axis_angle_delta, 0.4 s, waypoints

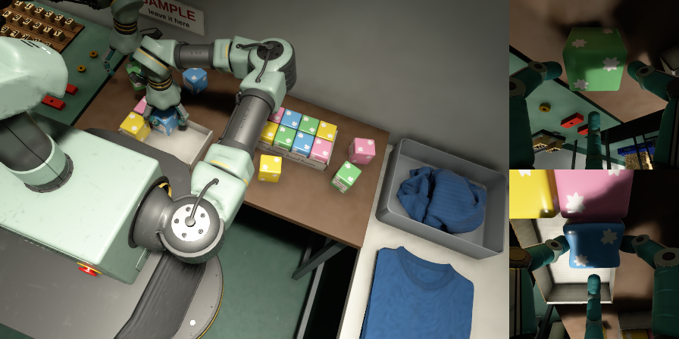R 389 50 71, 0 0 -100, 82 -58 0, 59, tips 0 -38 147, 33 20 147, -31 18 146. L 494 239 74, -14 13 -98, -21 -97 -10, 83, tips 0 50 147, 42 -24 147, -43 -25 147. Base. Camera -80 -315 907, 44 8 -90, 36 -93 9

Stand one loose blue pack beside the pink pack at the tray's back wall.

right position: 0.0 0.1 -0.5; rotation: 0.26 -0.96 0.12 0.1; gripper: 7.8; thumb: 0.0 -1.1 0.0; index: 0.9 0.4 0.0; middle: -1.1 0.6 0.0
left position: 0.0 0.0 -0.5; rotation: 0.03 -1.00 0.09 0.1; gripper: 6.7; thumb: 0.0 -0.9 0.0; index: -0.8 0.4 0.0; middle: 0.8 0.4 0.0
base: 0.0 0.0 0.0
